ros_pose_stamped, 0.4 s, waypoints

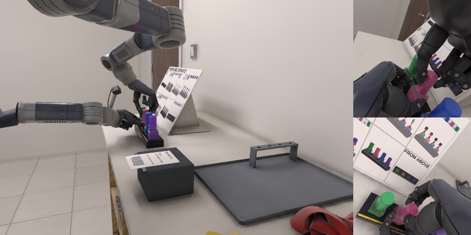R 555 -85 938, 1 1 -100, 61 -79 0, 17, tips 15 31 124, 25 63 126, 5 63 124, -10 43 56, -22 41 51. L 545 -75 890, 62 -61 -49, -72 -69 -6, 14, tips 17 -27 124, 17 -67 125, 6 -45 63, -10 -43 56, -22 -42 51. Base. Camera -263 -584 1149, 89 39 -24, 41 -91 1
right_pose: {position: {x: 0.5551, y: -0.0854, z: 0.9384}, orientation: {x: -0.947, y: -0.321, z: -0.008, w: 0.002}}
right_gripper: {position: 0.0172}
right_thumb: {thumb_x: 0.0148, thumb_y: 0.0309, thumb_z: 0.1237}
right_index: {index_x: 0.0246, index_y: 0.0631, index_z: 0.1256}
right_middle: {middle_x: 0.0054, middle_y: 0.0632, middle_z: 0.1240}
right_ring: {ring_x: -0.0102, ring_y: 0.0430, ring_z: 0.0562}
right_little: {little_x: -0.0218, little_y: 0.0415, little_z: 0.0508}
left_pose: {position: {x: 0.5450, y: -0.0754, z: 0.8903}, orientation: {x: 0.788, y: -0.355, z: 0.472, w: 0.174}}
left_gripper: {position: 0.0142}
left_thumb: {thumb_x: 0.0174, thumb_y: -0.0267, thumb_z: 0.1239}
left_index: {index_x: 0.0174, index_y: -0.0672, index_z: 0.1252}
left_middle: {middle_x: 0.0063, middle_y: -0.0447, middle_z: 0.0628}
left_ring: {ring_x: -0.0101, ring_y: -0.0432, ring_z: 0.0557}
left_little: {little_x: -0.0220, little_y: -0.0420, little_z: 0.0507}
base: {forward: 0.0000, left: 0.0000, turn_left: 0.000}

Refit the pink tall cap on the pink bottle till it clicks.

right_pose: {position: {x: 0.5557, y: -0.0848, z: 0.9247}, orientation: {x: -0.947, y: -0.321, z: -0.008, w: 0.002}}
right_gripper: {position: 0.0028}
right_thumb: {thumb_x: 0.0206, thumb_y: 0.0717, thumb_z: 0.1027}
right_index: {index_x: 0.0196, index_y: 0.0391, index_z: 0.1156}
right_middle: {middle_x: 0.0054, middle_y: 0.0442, middle_z: 0.1150}
right_ring: {ring_x: -0.0106, ring_y: 0.0425, ring_z: 0.0558}
right_little: {little_x: -0.0211, little_y: 0.0406, little_z: 0.0515}
left_pose: {position: {x: 0.5452, y: -0.0753, z: 0.8867}, orientation: {x: 0.789, y: -0.355, z: 0.469, w: 0.174}}
left_gripper: {position: 0.0000}
left_thumb: {thumb_x: 0.0173, thumb_y: -0.0556, thumb_z: 0.1129}
left_index: {index_x: 0.0198, index_y: -0.0388, index_z: 0.1139}
left_middle: {middle_x: 0.0063, middle_y: -0.0445, middle_z: 0.0629}
left_ring: {ring_x: -0.0102, ring_y: -0.0434, ring_z: 0.0556}
left_little: {little_x: -0.0213, little_y: -0.0413, little_z: 0.0511}
base: {forward: 0.0001, left: 0.0000, turn_left: 0.000}
